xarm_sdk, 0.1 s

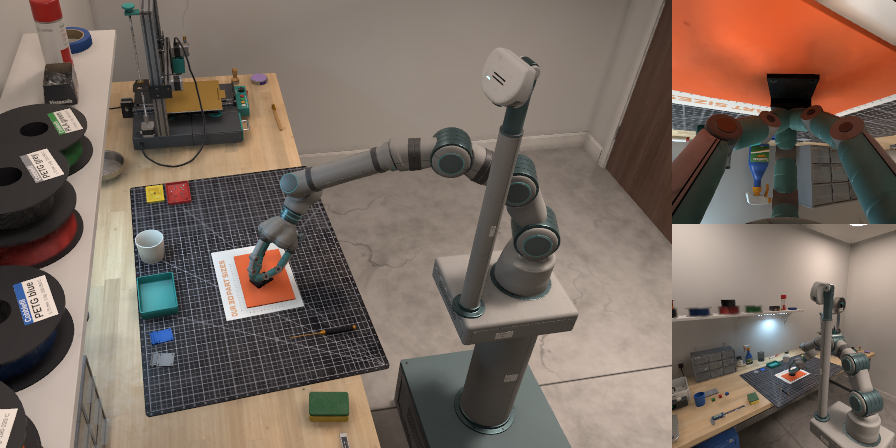R 164 742 38, -35 56 -75, -93 -16 32, 0, tips 0 -2 176, 5 9 178, -8 7 179. Camera -1205 845 1379, 74 -18 -64, -20 -98 4
arm.set_servo_cartesian([164.3, 742.5, 38.1, 157.3, 35.3, -93.7])
arm.set_gripper_position(0)
arm.move_thumb(0.0, -2.4, 176.0)
arm.move_index(5.0, 9.0, 178.4)
arm.move_middle(-8.0, 7.1, 178.9)

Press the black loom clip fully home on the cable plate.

arm.set_servo_cartesian([159.5, 737.5, 22.6, 157.2, 33.8, -93.6])
arm.set_gripper_position(229)
arm.move_thumb(0.0, 27.3, 153.1)
arm.move_index(-33.6, -19.9, 136.6)
arm.move_middle(33.0, -19.2, 136.8)
